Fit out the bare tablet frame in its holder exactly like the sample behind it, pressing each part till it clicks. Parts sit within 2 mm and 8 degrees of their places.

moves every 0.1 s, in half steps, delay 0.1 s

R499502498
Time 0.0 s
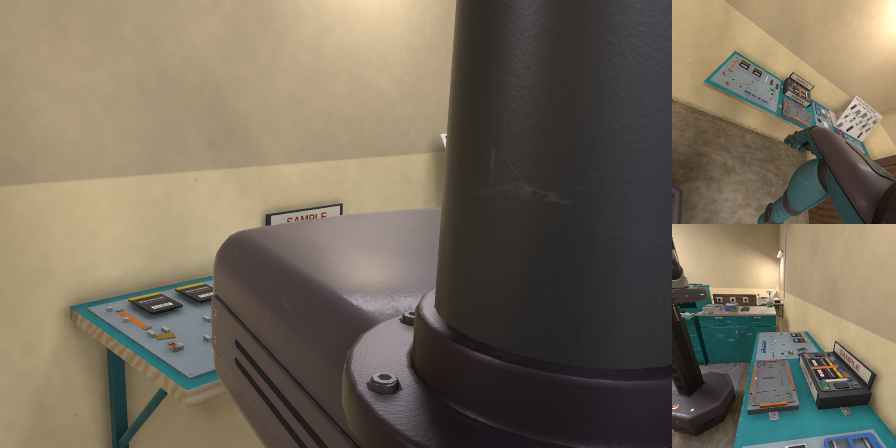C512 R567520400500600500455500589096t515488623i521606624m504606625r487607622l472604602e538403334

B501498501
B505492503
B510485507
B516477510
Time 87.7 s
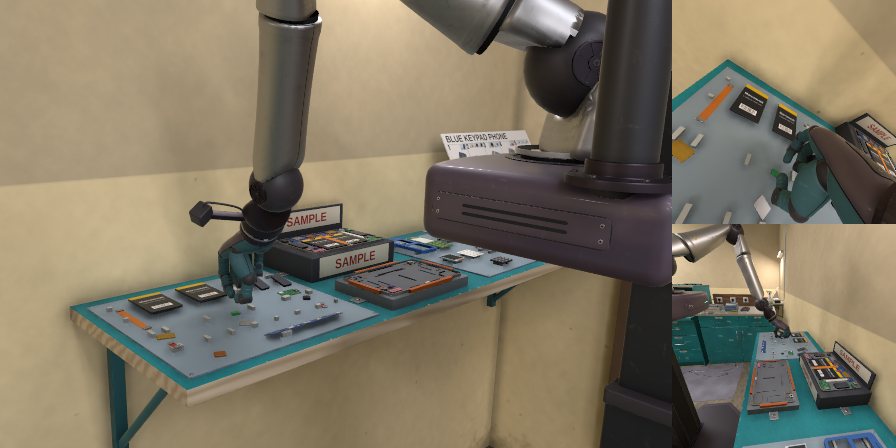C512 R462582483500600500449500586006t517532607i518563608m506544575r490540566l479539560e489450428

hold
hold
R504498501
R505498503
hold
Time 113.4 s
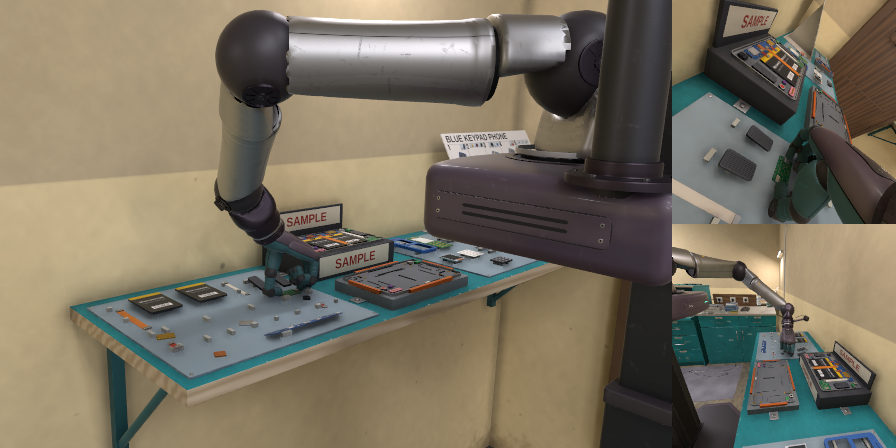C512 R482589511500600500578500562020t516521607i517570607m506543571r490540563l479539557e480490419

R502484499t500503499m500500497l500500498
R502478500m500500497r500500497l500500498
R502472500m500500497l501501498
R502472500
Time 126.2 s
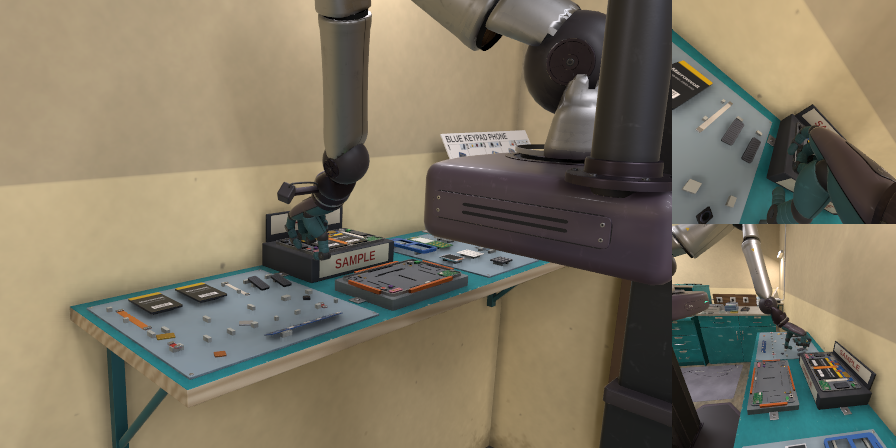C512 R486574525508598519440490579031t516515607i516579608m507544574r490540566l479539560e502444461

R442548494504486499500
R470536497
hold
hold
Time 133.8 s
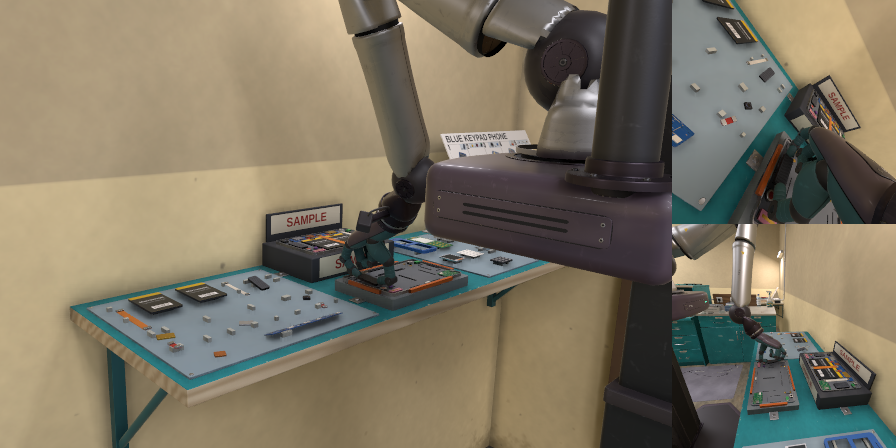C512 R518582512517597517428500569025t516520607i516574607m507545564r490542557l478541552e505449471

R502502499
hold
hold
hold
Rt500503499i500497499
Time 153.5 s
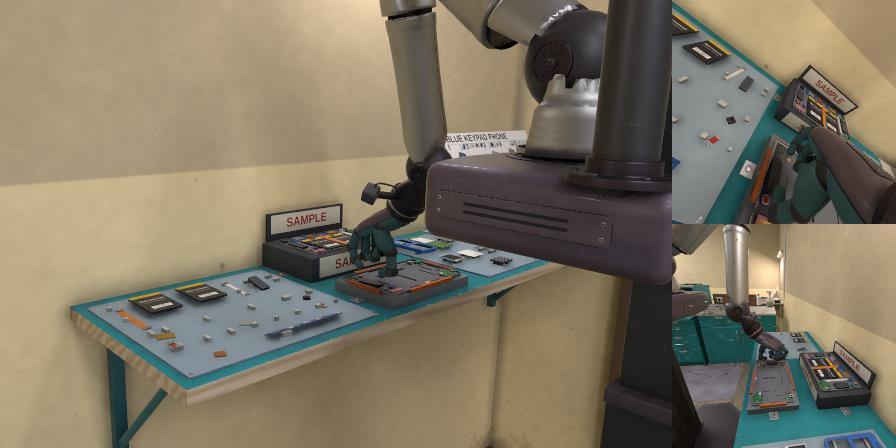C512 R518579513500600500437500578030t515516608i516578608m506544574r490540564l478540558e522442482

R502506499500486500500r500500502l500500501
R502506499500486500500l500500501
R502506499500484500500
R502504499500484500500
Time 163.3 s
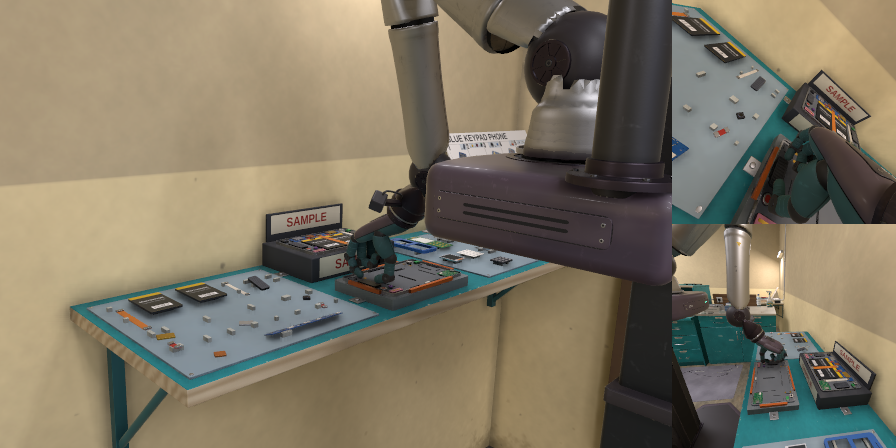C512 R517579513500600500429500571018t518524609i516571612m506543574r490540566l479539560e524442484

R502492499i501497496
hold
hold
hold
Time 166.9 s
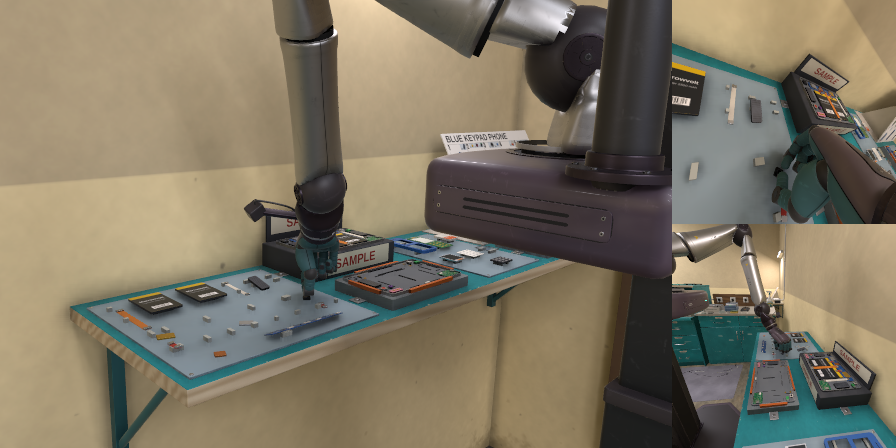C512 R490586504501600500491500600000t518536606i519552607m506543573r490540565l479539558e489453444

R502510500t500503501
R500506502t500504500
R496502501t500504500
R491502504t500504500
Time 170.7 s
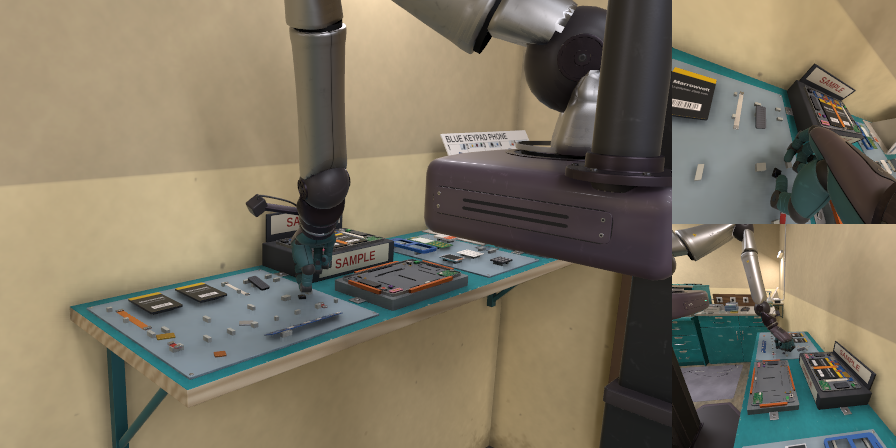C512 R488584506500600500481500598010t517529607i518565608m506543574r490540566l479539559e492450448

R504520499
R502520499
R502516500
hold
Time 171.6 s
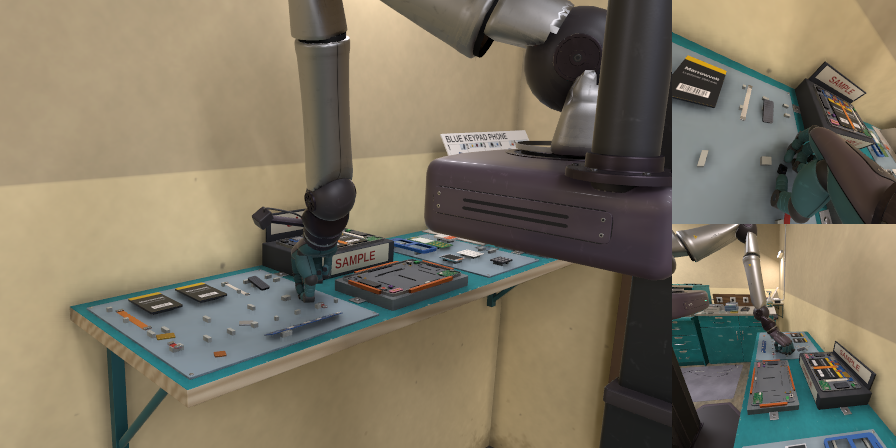C512 R488588506500600500475500597005t517533607i518562608m506543574r490540566l479539559e493453455

Ri501495500
Ri500495500
Rt500501500
Rt501499499i500499499
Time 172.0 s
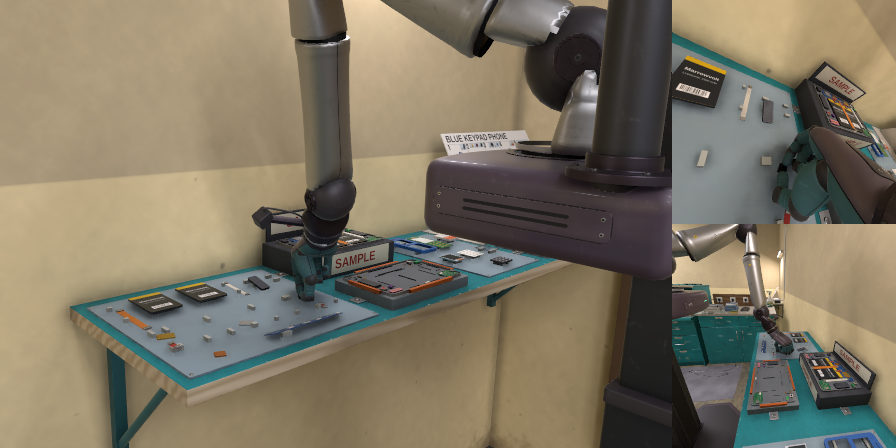C512 R488588506500600500475500597002t517534607i518558608m506543574r490540566l479539559e493453455

Rt501502498i501498498m500500497r500500498l500500498
Rr500500497
R502494500t500504498i500496499m500500497l501500497
R502488500m500500497r500500497
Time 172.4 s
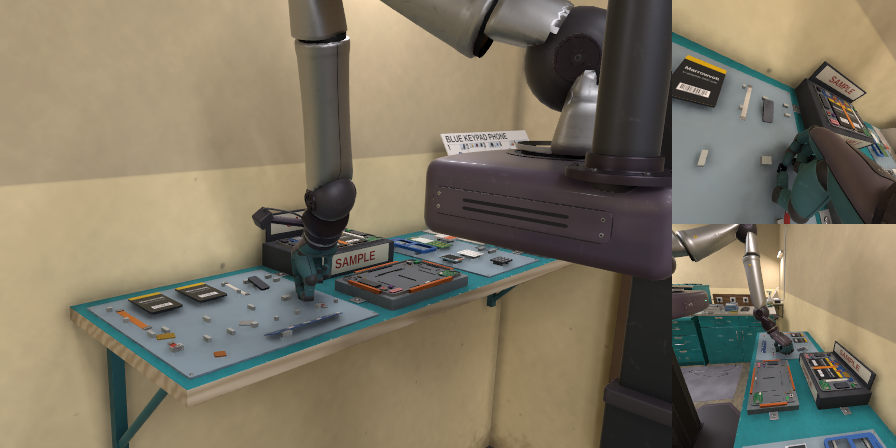C512 R488589506500600500475500597002t518534606i519558607m506543572r490540564l479539558e493453455

R502482499i500496499m500500497r500500497l501501498
R502478499m500500497l500500498
R502474500i501496498m500500497r500500497l500500498
R502474500
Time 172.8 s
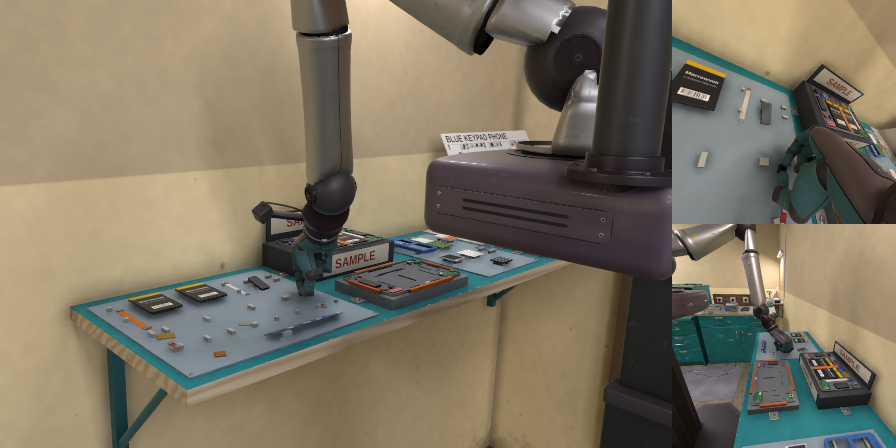C512 R488585505500600500475500597002t518534606i518558608m506543568r490540561l479539555e494450454

R502480500m500500497r500501498l500501498
hold
hold
Rm500501499r499501499l500501499
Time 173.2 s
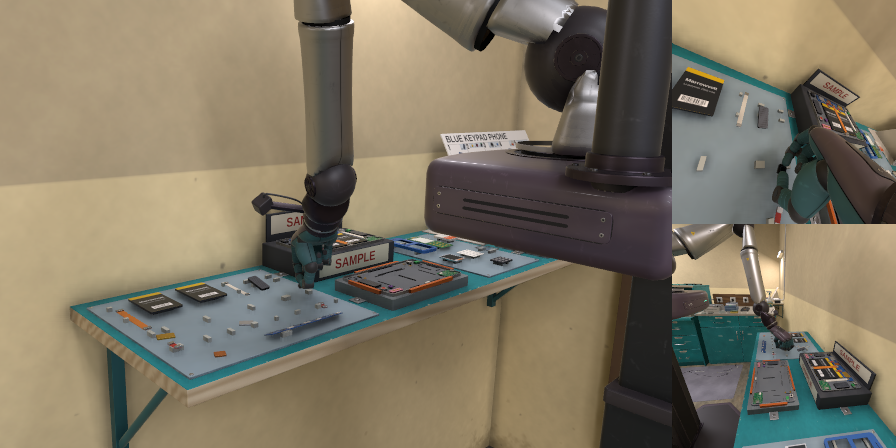C512 R488583505500600500475500597002t518534606i519558608m506543565r491541559l479540553e495448453

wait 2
R517494508500492500500
R534490521500484500500
R562486542498468500500
R583488556498454501500
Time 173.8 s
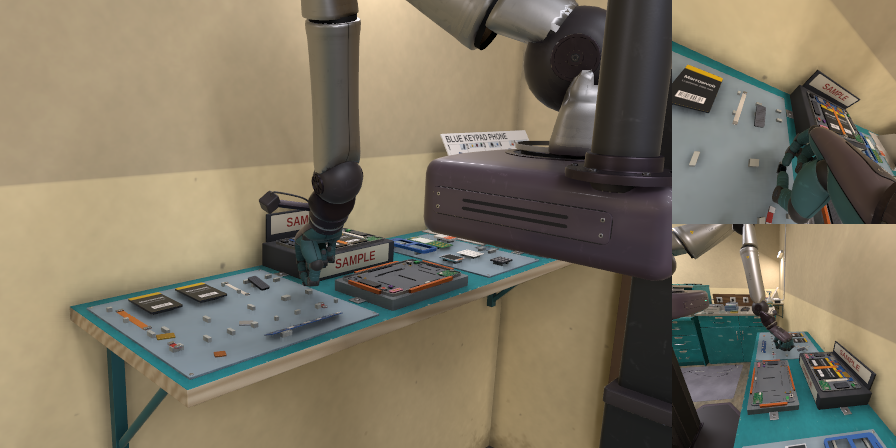C512 R492582508501600500467500595002t518534606i519558608m506544564r490542558l478541552e500445461

R595490565500444502500e634480650
R596494561500444502500e636490632
R577498548500456502500
R554504532500470502500
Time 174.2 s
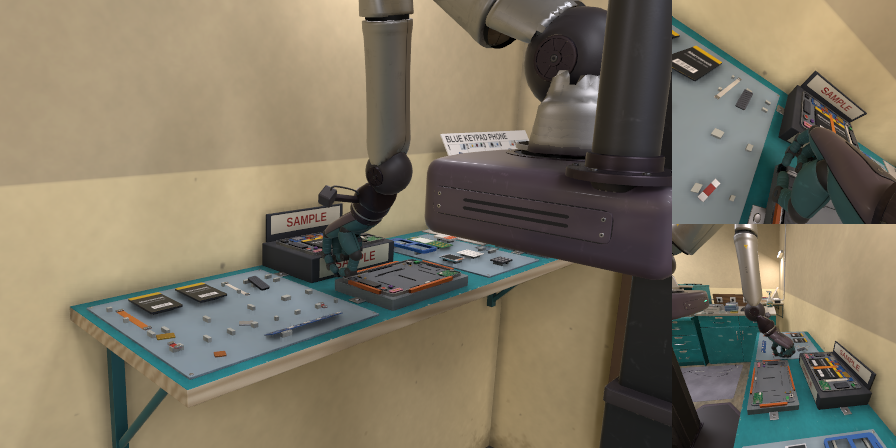C512 R507581519500600500440501580002t518534606i519558608m506544564r490542558l478541552e522443484

R529506515500484502500
hold
hold
R502498500
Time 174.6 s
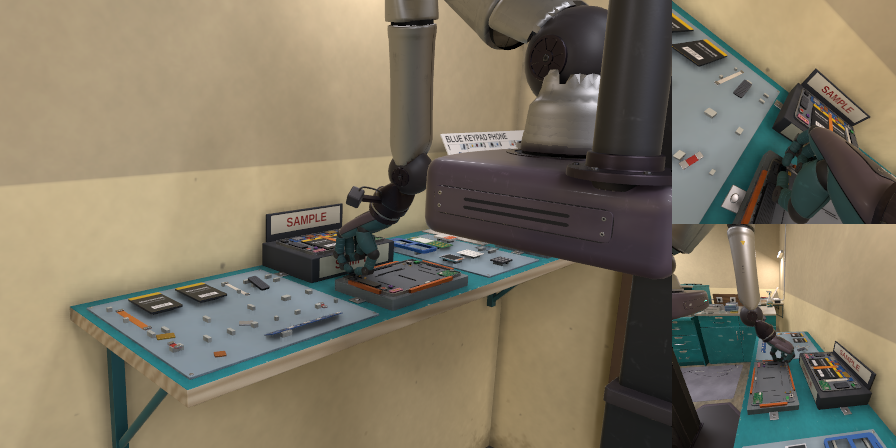C512 R511582521500600499435500576002t518534606i519558608m506544564r490542558l478541552e527443488

hold
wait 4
R499502498
R497504497502502499500
R497506497t500503499i500495497r500501499
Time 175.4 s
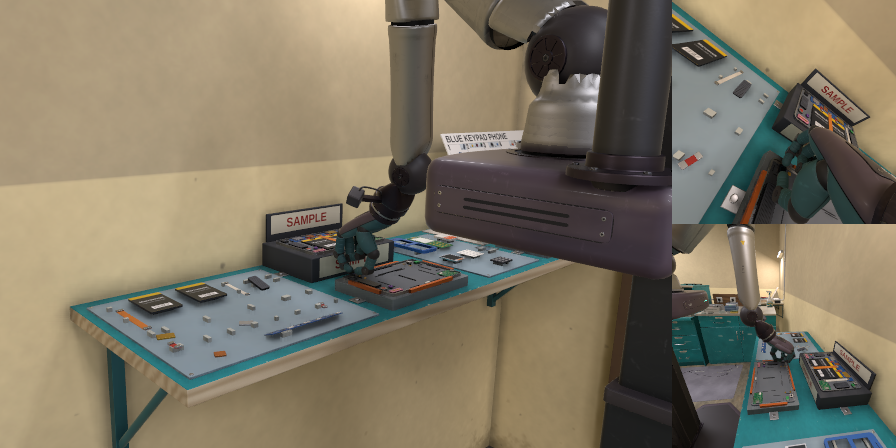C512 R511582521500600500435500576002t518534606i519558608m506544564r490542558l478541552e527444488

R499508498
R502506499500502500500
hold
hold
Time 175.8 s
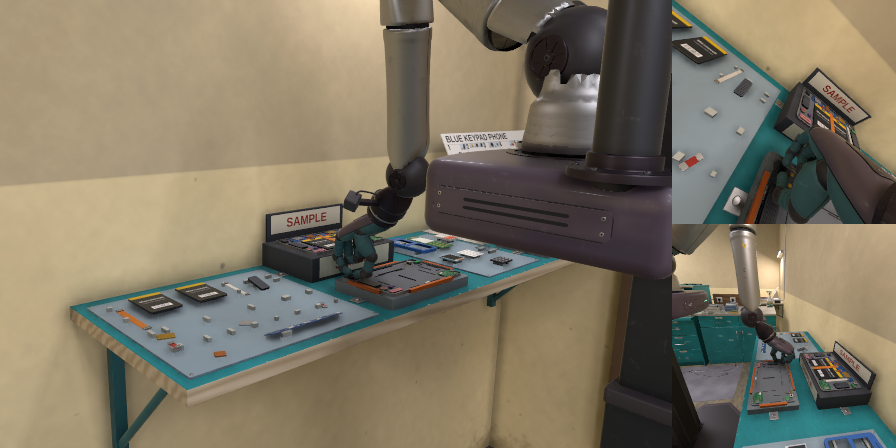C512 R510583521500600500436500577002t517533607i518557608m506544564r490543557l478541552e525445488

hold
Rt500502499i500498499
Rt500499500i500499500
R502498500t500498500i500502500
Rt500496500i499504500
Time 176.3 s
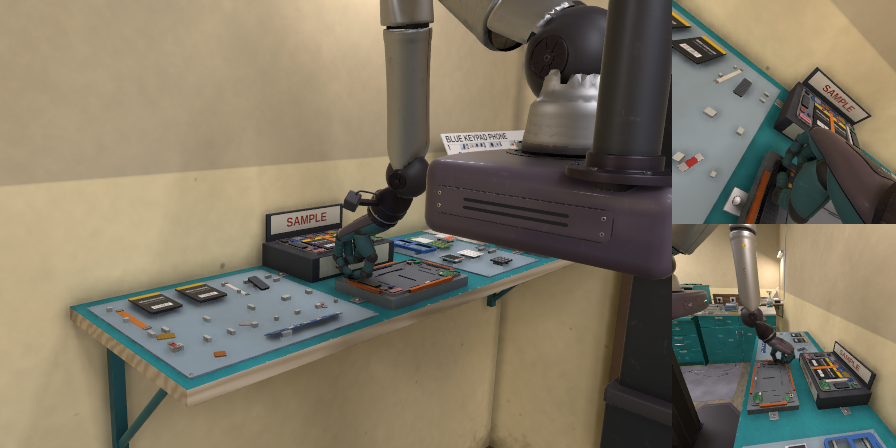C512 R510583521500600500436500577003t517533607i518557608m506544564r490543557l478541552e525445488

Rt500497500
Rt500499500i499504500m500499504r500500502l500499502
Rm500500506l500499504
Rm500500506r500497504l500499503
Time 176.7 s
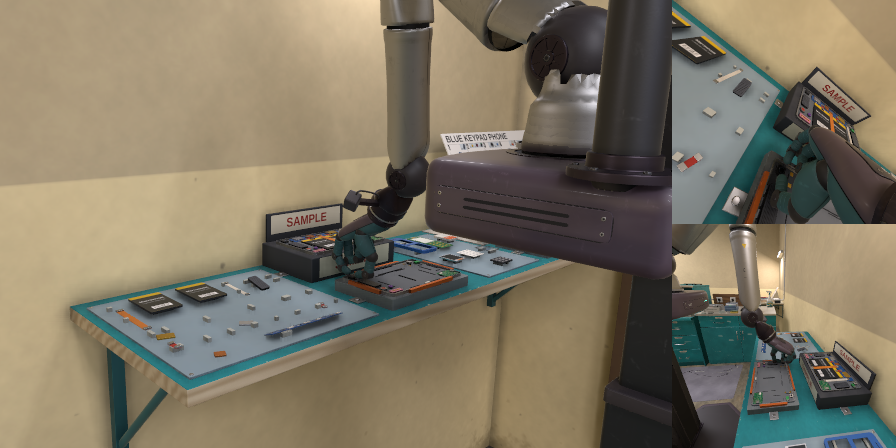C512 R510583521500600500436500577008t517530607i518562608m506544568r490543559l478540554e525445488

R500498498m500500506r500499504
Rm500500502l500500502
R500494498m500500502r500500502
R502490499m500500502r500500502
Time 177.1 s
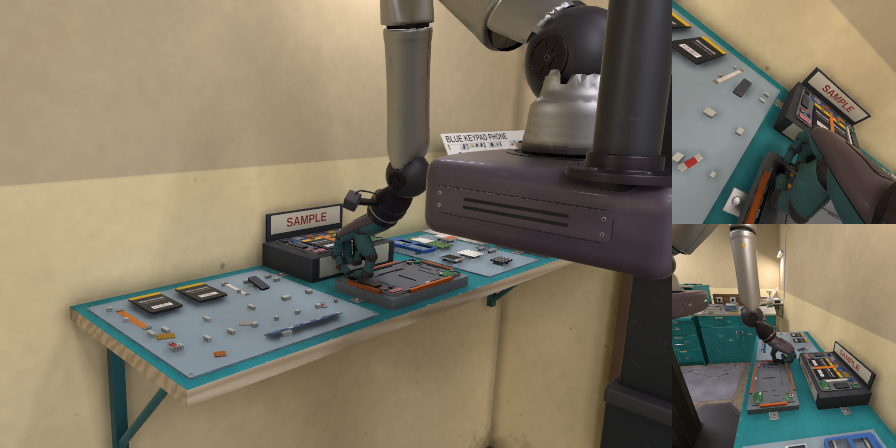C512 R510583521500600500436500577008t517530607i518563608m506544572r490541563l478540557e525444488

R502484499r500500502l501500502
R502476499r500500502
R502476499
Rr500499501l500500501
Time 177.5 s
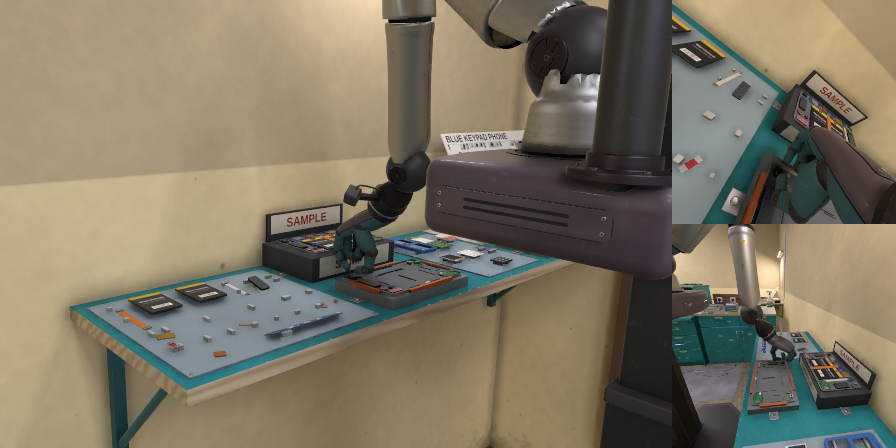C512 R510579521500600500436500577008t517530607i518563608m506543574r490541565l479540558e527441486

R502494499r500499501l500499501
hold
hold
hold
R500498498500508500500t500505500i501495500
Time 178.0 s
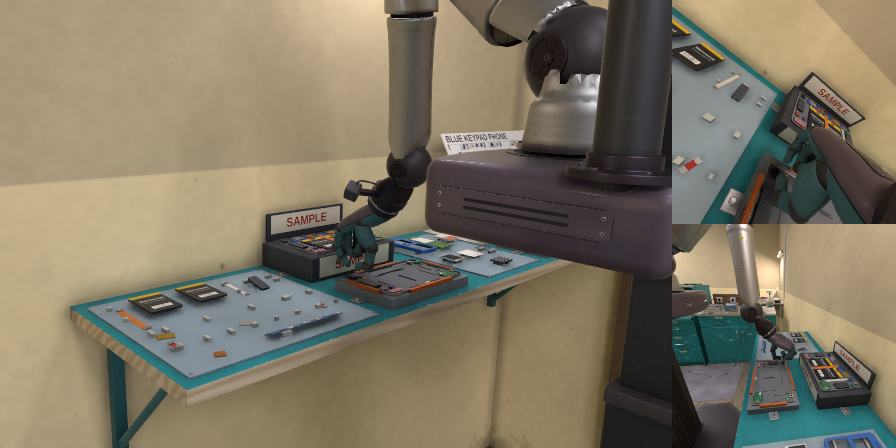C512 R510579521500600500436500577008t517530607i518563608m506543574r490540566l478539559e527441486

R502496499500516500500
R500498498500532500500i501495500
R500500498500546500500t500502500
R501504496500558500500
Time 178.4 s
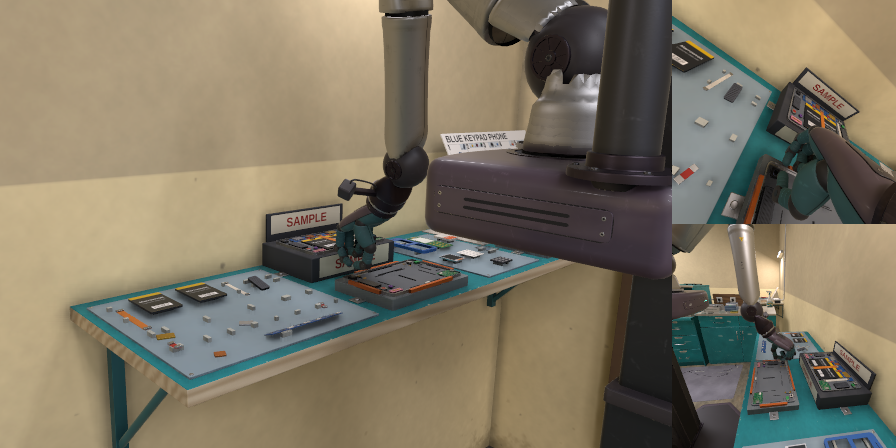C512 R510579521500600500449500586000t517535607i519558608m506543574r490540566l478539559e522441483

R503506497500566500500
R503506497502570500500t501503497i501494497m500500499r500500499l501500499
R503506497502572500500t500501500i500499500m500500501r500501500l501500500
R503506497502566499500t501505497i501494497m500500499r500500499l501500499
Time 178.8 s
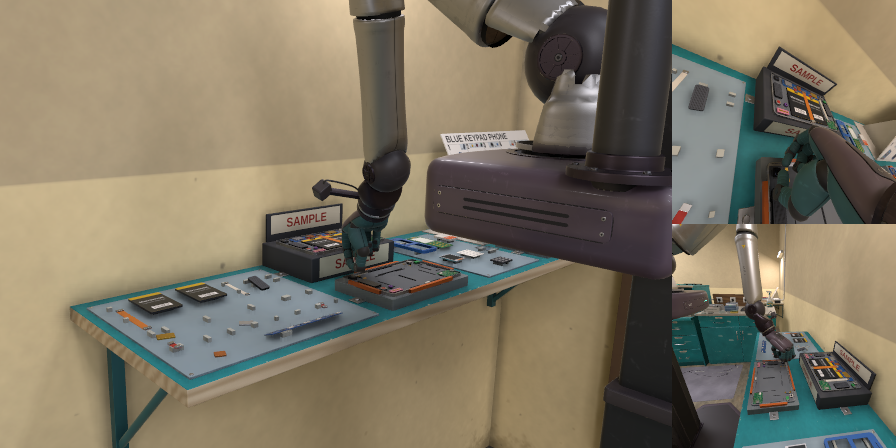C512 R511580521500600500486500599000t518538605i519554606m506543574r490540565l479539559e508444471

R501506496500558498500t500499501i499503501m500500501r500500501l500500501
R501508496500544500500
R500506498500530500500i499504502
R502504500500516500500
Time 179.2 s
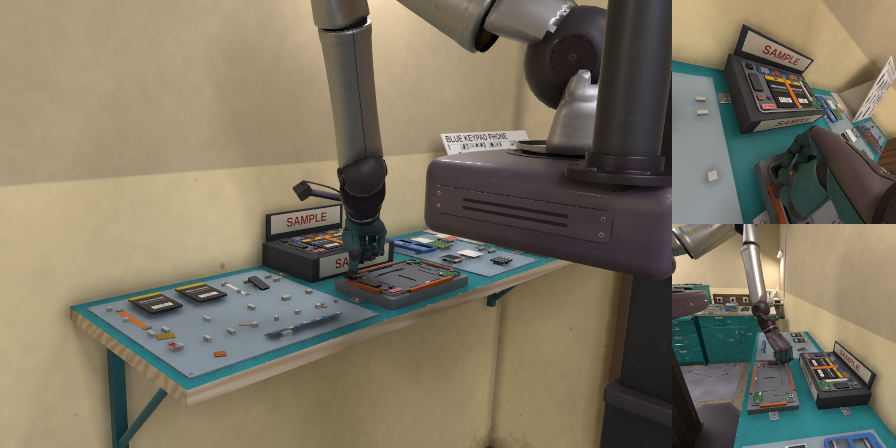C512 R511581520500600500515500599000t518537606i519557607m506543575r490540566l479539560e497449459

hold
hold
hold
hold
R504502499
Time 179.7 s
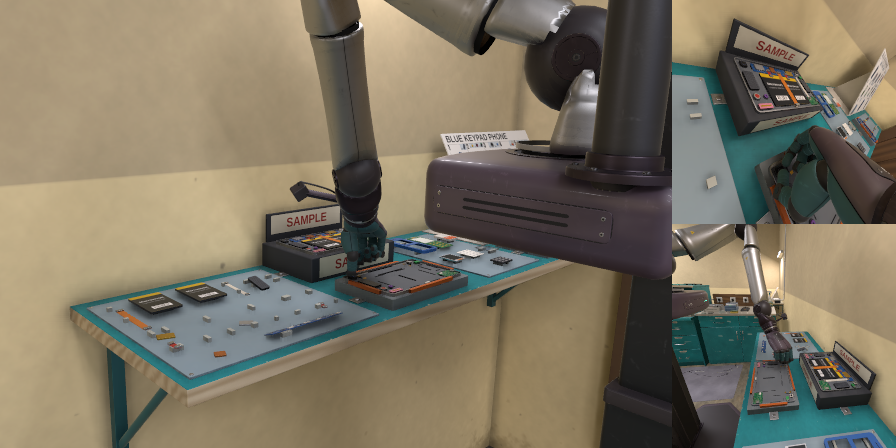C512 R511581520500600500518500598000t518537606i519557608m506543575r490540566l479539560e495451457

R504504499
R504506499
R504508499
R504506499500494500500
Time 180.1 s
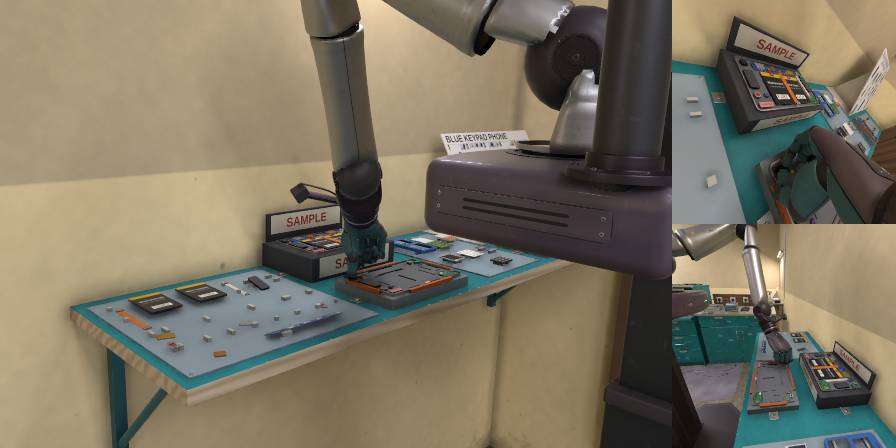C512 R511582520500600500518500598000t518537606i519557608m506543575r490540566l479539560e495451457

R502506499502490500500
R502512499
R502518499500494500500
R502526499t500500502
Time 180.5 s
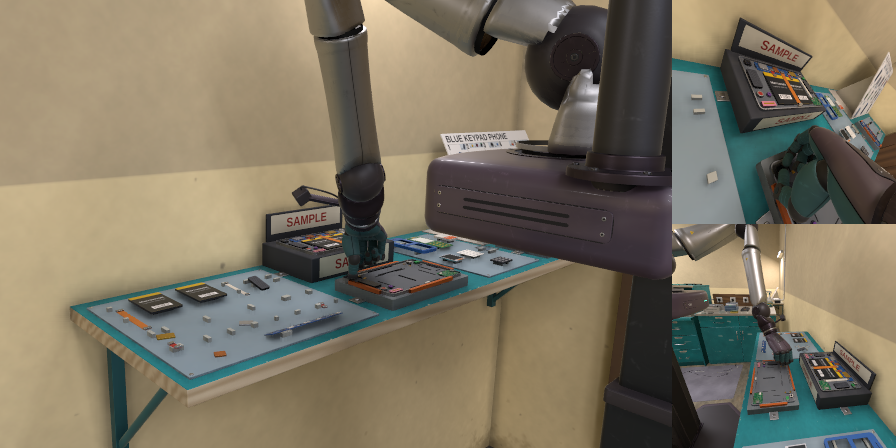C512 R511583520500600501513499599000t518537605i519557607m506543575r490540566l479539560e496451460

R502534499t500500501
R502534499t500504500i500496499m500500498r500500498l500500498
R502530499t501510497i501491497m500500497r500500497l501500497
R503514497t502518493i503484493m500500497
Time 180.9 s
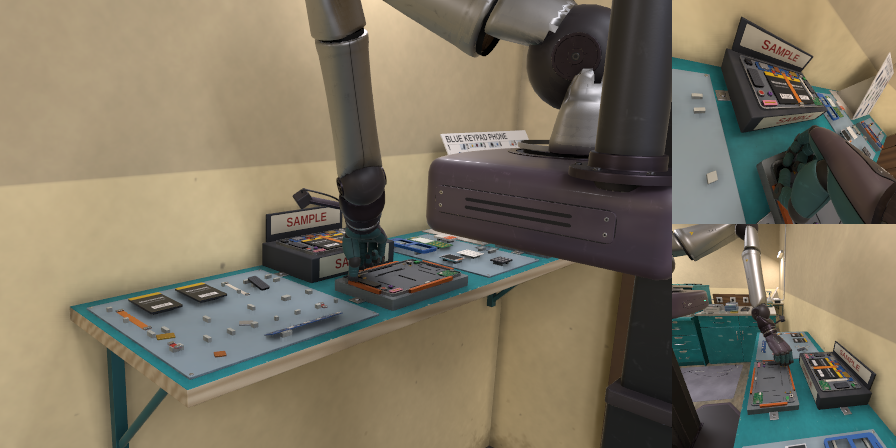C512 R511584520500600502513498599000t518537602i519556604m506544574r490540565l478539559e496452461

R503500497496500499500t504524487i505479487m500500497r500500497l501501497
R503494495t504518490i504482489m500500497r500500497
R505492497t503516491i504483490m500500497l500500498
R507474498t503513493i503486492m500500497r500500497l500500498
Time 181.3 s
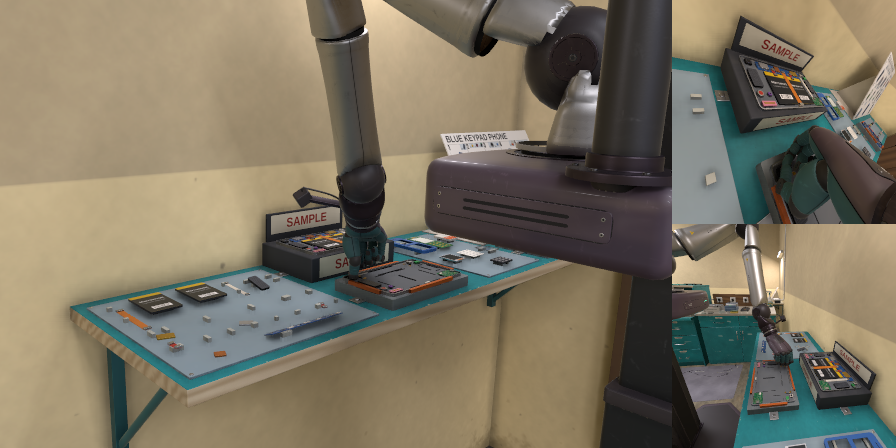C512 R511583521500600500513500599000t518543603i519553606m506544569r490540561l479540555e497451461

R507458498t502508495i502491495m500500497l500500498
R504460499t500494503i499504502m500500506r500500505l500499504
Rl500499505
Rr500501504
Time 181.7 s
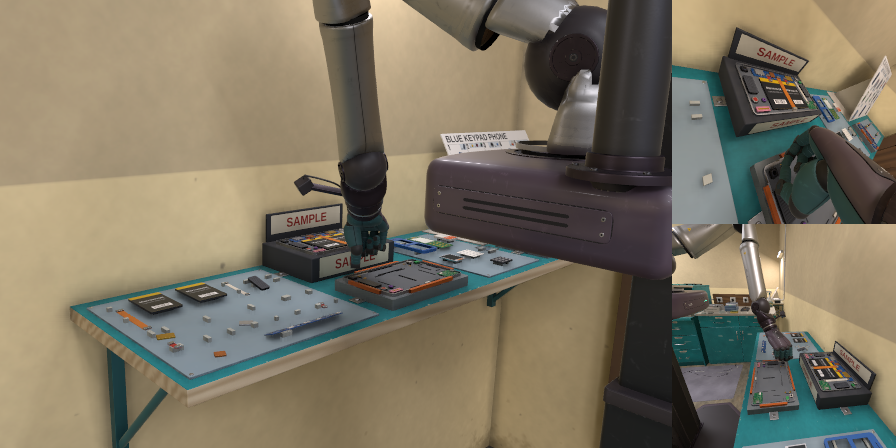C512 R512578520500600500513500599000t518540605i519555607m507543572r490540564l479539557e499446459

Rt500497501r500500502
Ri500501500r500500501l500500501
hold
R494490501500504502500t500489501i499511499
R478474499501510504500i499510500
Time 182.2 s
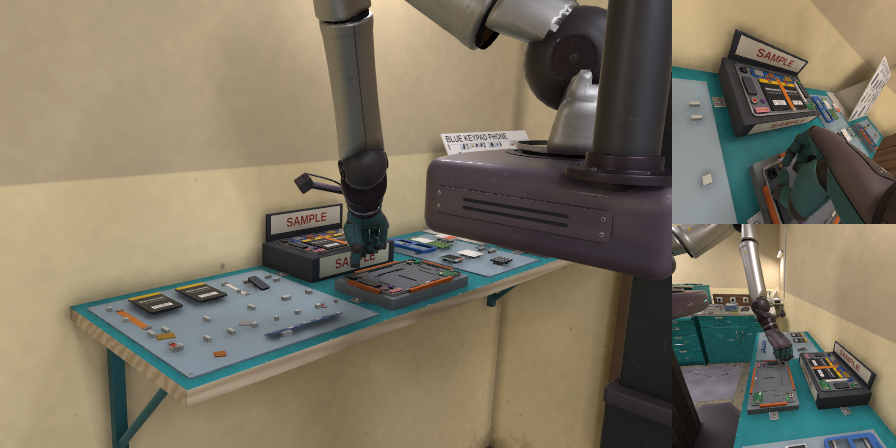C512 R512577520500600500513500599001t517535607i518559608m507544574r490540566l478539559e499446458

R449468498500522510500
R417476494500536516500t500497499
R383492492503550523500e402628305
R354502489505558528500
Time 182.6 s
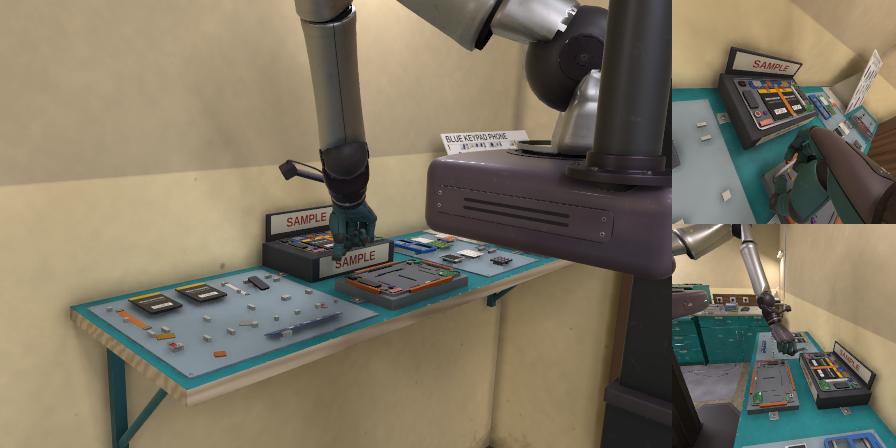C512 R502574520494600500528502596014t517527607i517567608m507544574r490540566l478539559e493448447

R345506486510560527500
R355512485510556525500
R386524486509548521500
R424540492507534514500
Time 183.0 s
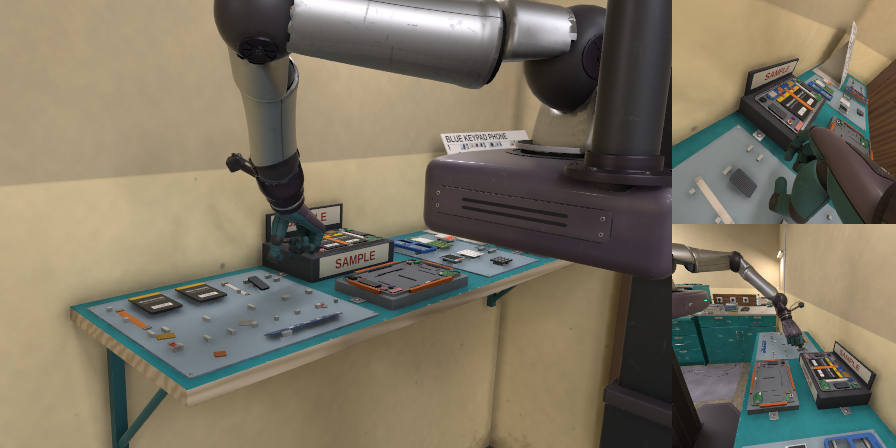C512 R474576518479597511560504580014t517527606i517567608m507544574r490540566l478539559e481484411

R456540495504522509500
R480528497
hold
hold
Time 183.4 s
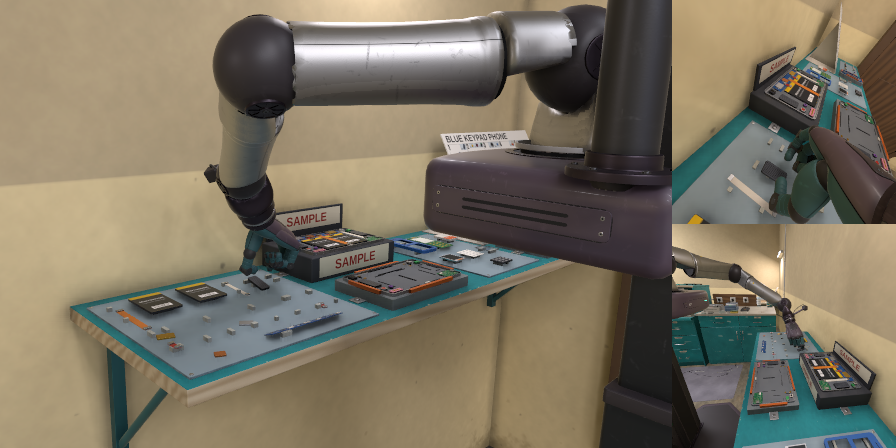C512 R468581518477596515567505574014t517527606i517567608m507544574r490540566l478539559e481493410

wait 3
R504498501
R503498503
hold
hold
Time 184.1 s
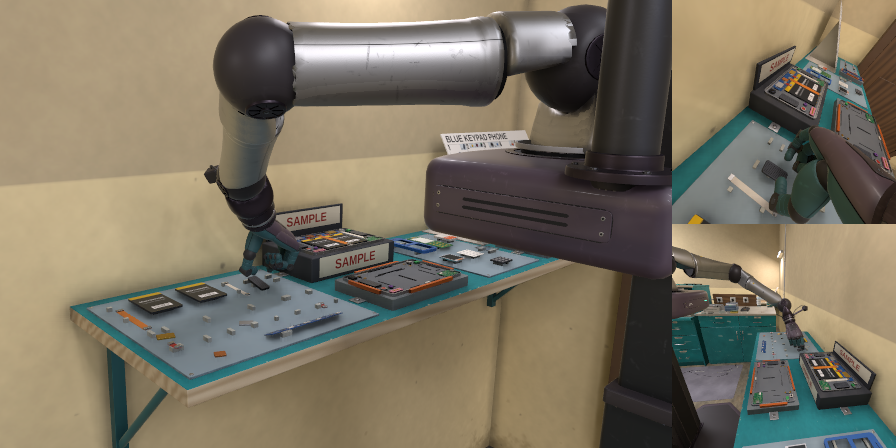C512 R468581518476596515567505574014t517527606i517567608m507544574r490540566l478539559e481492410

hold
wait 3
R502508500
R500520502
R497526503
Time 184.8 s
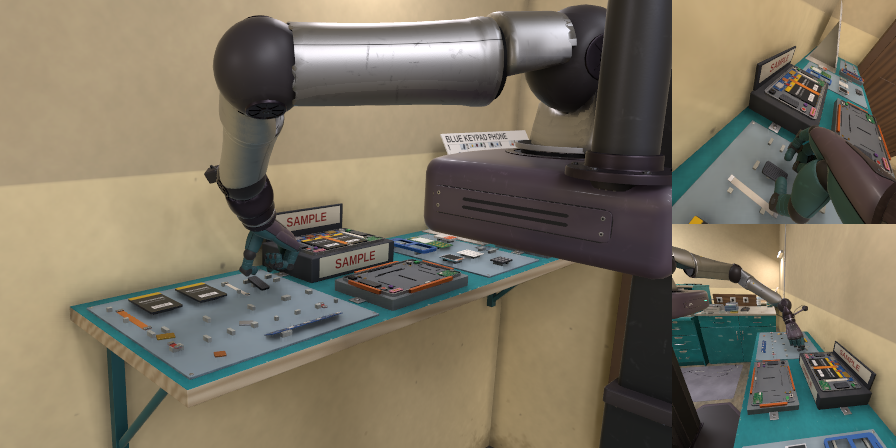C512 R468582518476596515567505574014t517527606i517567608m507544574r490540566l478539559e481493411

R497526503
R498520501
R500514502
hold
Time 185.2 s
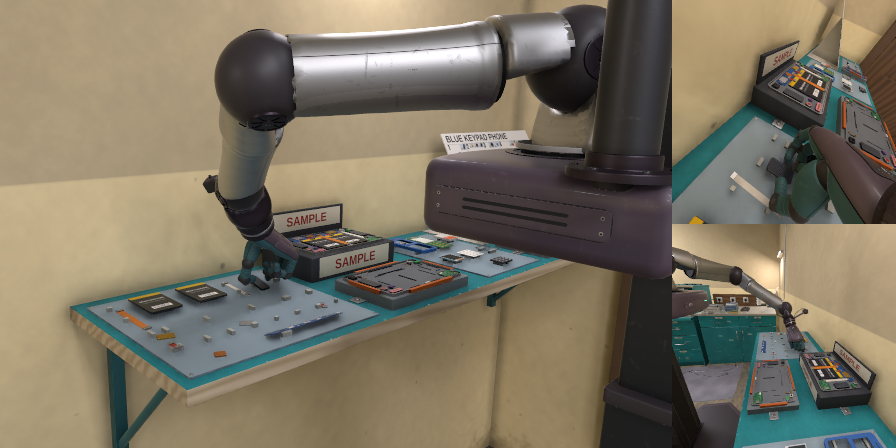C512 R467586519476596515567505574014t517527606i517567608m507544574r490540566l478539559e481496412

hold
hold
Rt500505500i500495500
hold
Ri500495500
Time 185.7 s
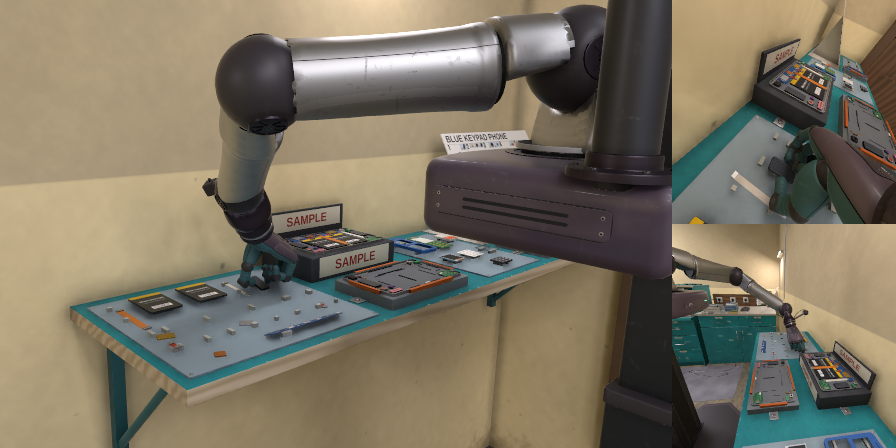C512 R467587519476596515567505574011t517529606i517565608m507544574r490540566l478539559e481497412

Rt500502500i501495500
Rt500497500i500499500
Rt500499499i500498498m500500499r500500499
Rt500502498i500497497m500500497r500500497l501501497
